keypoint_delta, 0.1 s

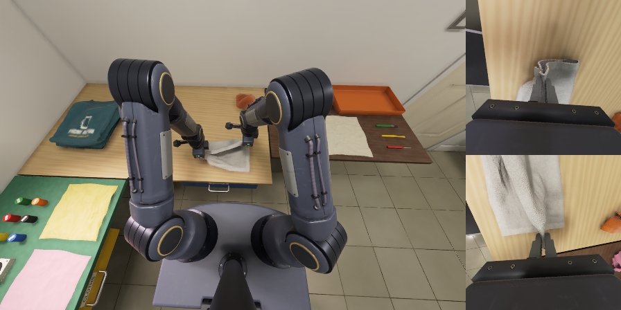R 69 665 454, 1 98 18, 4 -18 98, 6. L -158 712 418, 1 99 16, -5 -16 99, 6. Base. Head 3 60. Camera 1545, 0 87 49, 100 0 0

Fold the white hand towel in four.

R497489505500500500500497509 L501497501499497509500500500 B500500500 E501500
